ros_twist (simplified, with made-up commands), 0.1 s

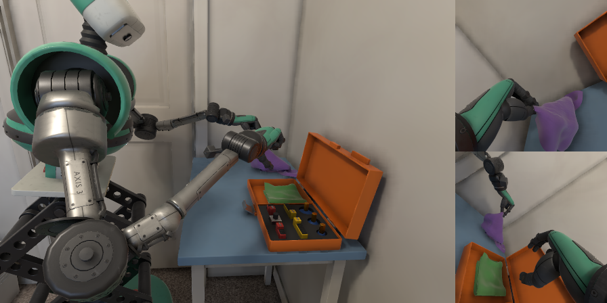R 522 -137 940, 63 31 -72, 39 68 63, 55, tips 15 12 124, 23 82 125, 6 82 126, -10 40 66, -21 39 59. L 629 192 901, 53 -6 -84, -85 2 -53, 0, tips 15 -42 125, 24 -51 126, 6 -48 126, -10 -43 56, -22 -42 51. Base. Camera 187 -756 1175, 29 90 -31, 95 -30 3

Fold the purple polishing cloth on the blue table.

right_twist: {linear: {x: 0.000, y: 0.000, z: 0.000}, angular: {x: 0.00, y: 0.00, z: 0.00}}
right_gripper: {position: 0.055}
right_thumb: {thumb_x: 0.000, thumb_y: 0.000, thumb_z: 0.000}
right_index: {index_x: 0.000, index_y: 0.000, index_z: 0.000}
right_middle: {middle_x: 0.000, middle_y: 0.000, middle_z: 0.000}
right_ring: {ring_x: 0.000, ring_y: 0.000, ring_z: 0.000}
right_little: {little_x: 0.000, little_y: 0.000, little_z: 0.000}
left_twist: {linear: {x: -0.038, y: -0.037, z: 0.109}, angular: {x: -0.13, y: 0.08, z: -0.11}}
left_gripper: {position: 0.000}
left_thumb: {thumb_x: 0.000, thumb_y: 0.000, thumb_z: 0.000}
left_index: {index_x: 0.000, index_y: 0.000, index_z: 0.000}
left_middle: {middle_x: 0.000, middle_y: 0.000, middle_z: 0.000}
left_ring: {ring_x: 0.000, ring_y: 0.000, ring_z: 0.000}
left_little: {little_x: 0.000, little_y: 0.000, little_z: 0.000}
cmd_vel: {linear: {x: 0.000, y: 0.000}, angular: {z: 0.00}}
